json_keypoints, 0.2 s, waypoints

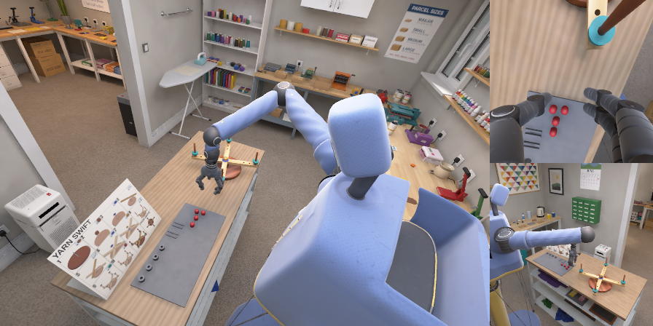R 677 -166 132, -1 0 -100, -86 -50 0, 56, tips 0 -47 177, 15 31 178, -15 33 178. Base. Camera 89 475 1093, 40 -65 -65, -78 -61 13
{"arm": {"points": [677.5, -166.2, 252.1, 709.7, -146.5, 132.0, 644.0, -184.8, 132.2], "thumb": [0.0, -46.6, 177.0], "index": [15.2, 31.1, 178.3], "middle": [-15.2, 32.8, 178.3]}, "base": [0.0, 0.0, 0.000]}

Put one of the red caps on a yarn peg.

{"arm": {"points": [673.7, -140.3, 244.1, 700.0, -125.1, 124.1, 646.0, -153.9, 124.2], "thumb": [0.0, -34.7, 177.0], "index": [15.2, 27.0, 178.2], "middle": [-15.2, 28.1, 178.3]}}
